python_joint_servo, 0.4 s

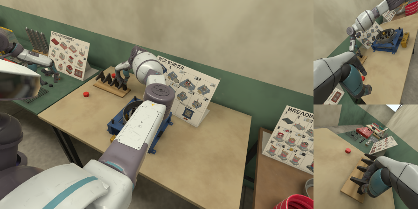R joints 113 -3 -85 43 109 -63 -52, 863 258 88, 0 0 -100, 0 100 0, 5, tips 22 45 153, 33 71 154, 8 70 154. L joints 148 103 -103 130 98 -68 -7, 496 438 241, 0 1 -100, -82 57 0, 20, tips 22 -30 153, 23 -87 155, 9 -54 93. Torso joints 390. Base. Camera 102 -351 768, 67 30 -68, 46 -88 6
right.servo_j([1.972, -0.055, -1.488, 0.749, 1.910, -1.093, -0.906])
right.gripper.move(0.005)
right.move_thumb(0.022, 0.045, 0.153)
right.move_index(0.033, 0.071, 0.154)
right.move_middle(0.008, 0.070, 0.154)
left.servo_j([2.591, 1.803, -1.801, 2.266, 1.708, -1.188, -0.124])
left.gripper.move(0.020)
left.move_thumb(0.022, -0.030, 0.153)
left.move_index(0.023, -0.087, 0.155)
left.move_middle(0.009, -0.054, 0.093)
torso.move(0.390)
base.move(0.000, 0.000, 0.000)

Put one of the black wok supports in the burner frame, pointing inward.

right.servo_j([2.021, -0.026, -1.503, 0.802, 1.939, -1.104, -0.868])
right.gripper.move(0.000)
right.move_thumb(0.024, 0.063, 0.147)
right.move_index(0.032, 0.062, 0.151)
right.move_middle(0.008, 0.062, 0.150)
left.servo_j([2.592, 1.803, -1.798, 2.269, 1.709, -1.190, -0.122])
left.move_thumb(0.022, -0.029, 0.153)
left.move_index(0.022, -0.086, 0.155)
